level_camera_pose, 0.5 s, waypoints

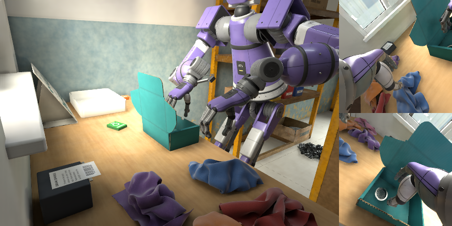R 42 302 844, -5 100 -3, -82 -6 -57, 64, tips 15 7 124, 21 87 126, 4 86 125, -13 87 121. L 144 262 595, -10 100 -1, 98 10 18, 44, tips 15 -18 124, 21 -77 125, 4 -77 125, -12 -77 122. Base. Camera 1155, 1 33 94, 100 -2 0
R511575461495600497418494443064t500500500i500500500m500500500r500500500 L536566399490600499598510518044t500500500i500500500m500500500r500500500 B500500500

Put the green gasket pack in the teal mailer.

R499569490495600495431493428068t500497500i500502500m500503500r500503500 L536565399490600498598510518044
